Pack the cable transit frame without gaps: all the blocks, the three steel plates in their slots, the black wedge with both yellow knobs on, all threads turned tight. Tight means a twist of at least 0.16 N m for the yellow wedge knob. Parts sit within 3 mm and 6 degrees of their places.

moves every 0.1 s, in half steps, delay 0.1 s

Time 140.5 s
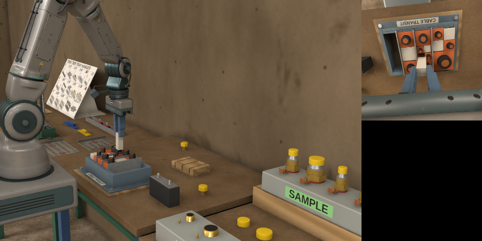C514 R448619650500600500444500583018e416495600

hold
hold
R500506502496498500500
R500514502494498498500
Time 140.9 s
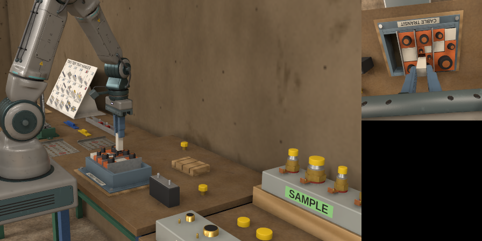C514 R448619650500600500444500583018e416495600

R500520502
R500522500498500498500
R498526500
R500530500
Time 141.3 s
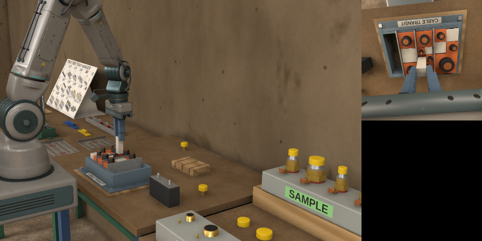C514 R447622650501600497443503582018e418497603

R500532500e526514514
R500532498
R500532500
R500532500
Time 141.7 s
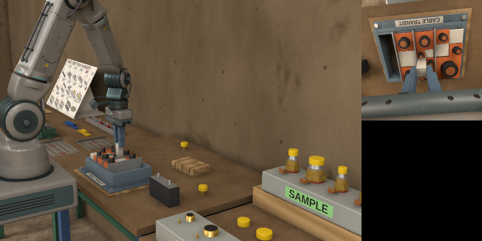C514 R447629650501600497443503582018e423499606

R500522500
hold
hold
hold
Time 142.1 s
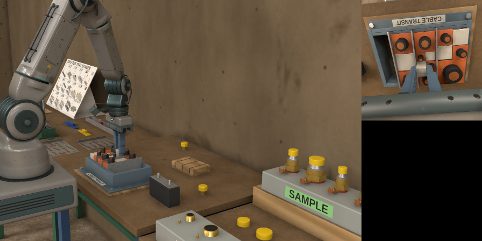C514 R447633650501600497443503582018e426501609

R500500500
R500500500498500500510
R500500500498500500506
hold
hold
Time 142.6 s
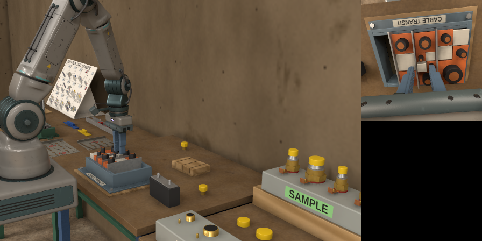C514 R447633650501600496443504582024e426501609

hold
hold
R510482486
R526466468502500500500
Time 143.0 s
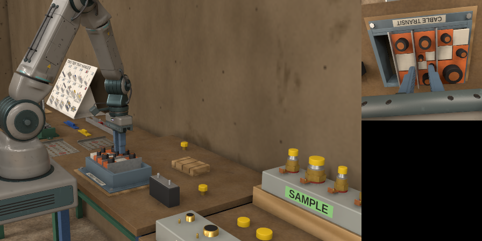C514 R447633650501600496443504582024e426501609

R549472441502502500500
R567494419502502500540
R577508409502502500540
R577508405502502502540
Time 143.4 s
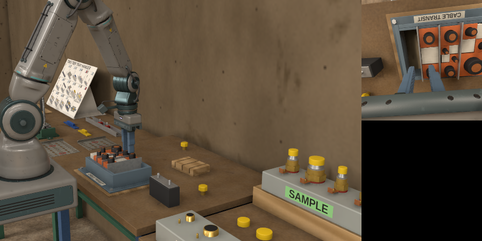C514 R460629635501600498444502583057e427499598

R577506405502502500538
R579508407
R579508407500502500500
R575508409
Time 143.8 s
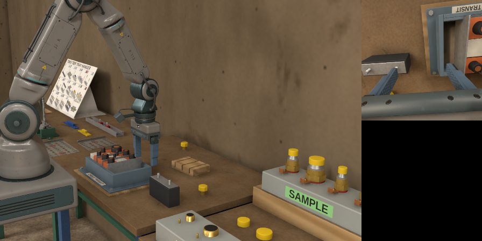C514 R476631617500600499445501583095e434500589

R569506417502502500500
R557506431
R534502456
hold
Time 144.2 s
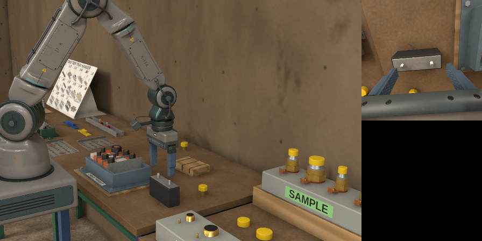C514 R487632603500600500446499584095e439503581

R500500500
hold
hold
R500514500
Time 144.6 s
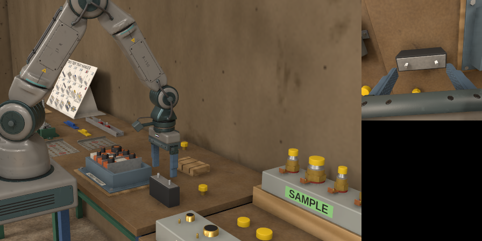C514 R487632603500600500445500584095e439503581

R500528502
R498538502
R500534500e526518500
R498522500e516512498
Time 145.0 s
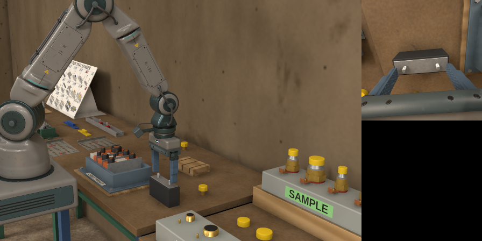C514 R487638603500600500445500584095e443506582

hold
hold
R500498500500500500460
R500500500500500500460
